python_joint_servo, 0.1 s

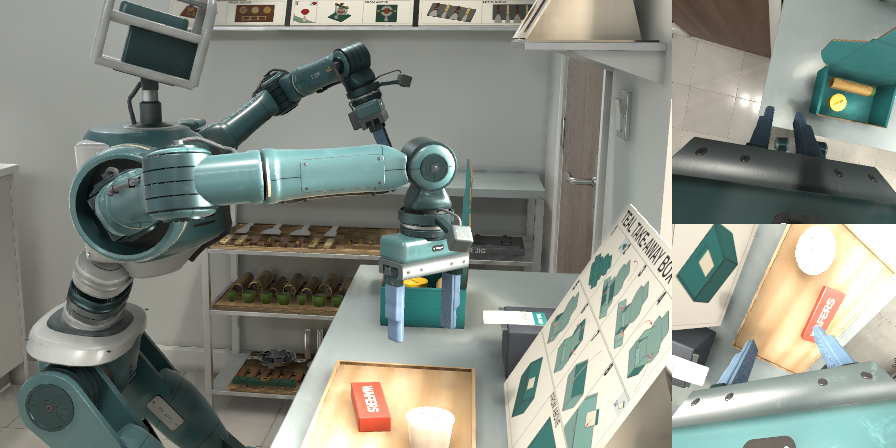R joints 121 61 -118 77 -75 93 -116, 493 -440 116, 0 1 -100, -77 -63 0, 78. L joints 132 55 -101 110 -77 90 -129, 448 235 239, 38 -3 -93, -7 -100 1, 28. Torso joints 299. Base. Camera 447 -1511 476, -6 98 -21, 100 6 0
right.servo_j([2.113, 1.059, -2.056, 1.345, -1.315, 1.627, -2.028])
right.gripper.move(0.078)
left.servo_j([2.302, 0.966, -1.765, 1.927, -1.339, 1.562, -2.257])
left.gripper.move(0.028)
torso.move(0.299)
base.move(0.000, 0.000, 0.000)

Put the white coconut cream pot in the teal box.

right.servo_j([2.089, 1.072, -2.073, 1.164, -1.341, 1.633, -2.125])
left.servo_j([2.302, 0.966, -1.766, 1.928, -1.340, 1.562, -2.256])
